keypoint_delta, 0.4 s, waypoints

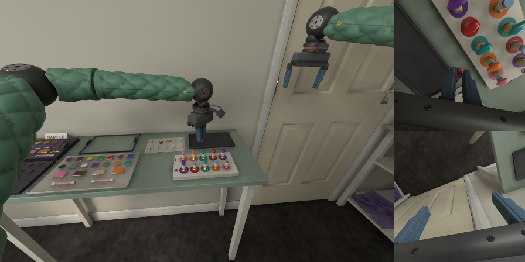R 429 136 622, 0 100 0, -100 0 7, 110. L 16 346 548, 0 100 0, -67 0 -75, 12. Camera 432, 0 49 87, 100 0 0

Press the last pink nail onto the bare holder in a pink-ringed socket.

R500499499 L581501409496500518507500481
